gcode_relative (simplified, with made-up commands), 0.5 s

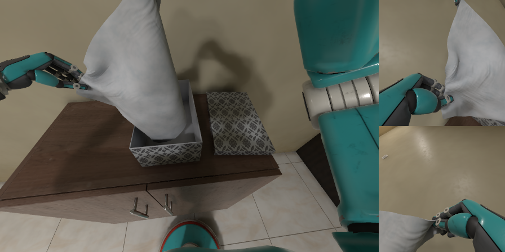R 372 10 384, 49 58 -65, 58 34 74, 0, tips 9 29 83, 14 34 83, 3 30 84, -8 28 80, -17 30 72. L 371 175 243, 35 -51 -79, -81 26 -53, 0, tips 11 -27 83, 13 -38 82, 2 -33 85, -8 -28 80, -18 -30 72. Head -6 50. Camera 127 -7 378, 64 -7 -76, -11 -99 0

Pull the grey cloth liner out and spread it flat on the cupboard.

T1 G91 G1 X-2.7 Y73.2 Z-5.8 A0.7 B-5.0 C4.0 S0.4
T2 G91 G1 X-13.1 Y66.1 Z-16.0 A-8.2 B9.7 C-0.3 S24.3
T2 M100 (thumb) -2.4 34.2 7.0
T2 M100 (index) 0.2 -21.4 3.4
T2 M100 (middle) 0.2 -25.4 3.1
T2 M100 (ring) -0.3 -22.3 0.5
T2 M100 (little) -2.1 -23.2 -0.2
